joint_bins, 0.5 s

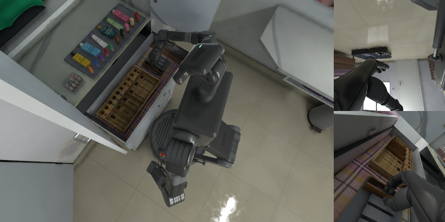R joints 12 56 -22 76 101 -68 -93, 368 -391 608, 0 6 -100, 21 98 6, 14, tips 15 32 124, 24 61 126, 6 61 125, -10 40 66, -22 39 60. L joints -10 35 -42 70 50 -110 47, -105 310 546, -92 -21 34, 40 -46 80, 96, tips 15 12 123, 21 -106 124, 4 -106 125, -13 -107 122, -28 -104 102. Torso joints 222. Base. Camera 117 309 1815, 4 -30 -95, -94 -34 7

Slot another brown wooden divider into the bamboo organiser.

135 116 123 112 122 129 119 1 128 132 128 128 120 128 128 123 128 128 128 128 128 128 128 128 128 128 128 128 128 128 255 128 128 128 128 128 128 128 128 128 128 128 128 128 128 128 128 128 128 128
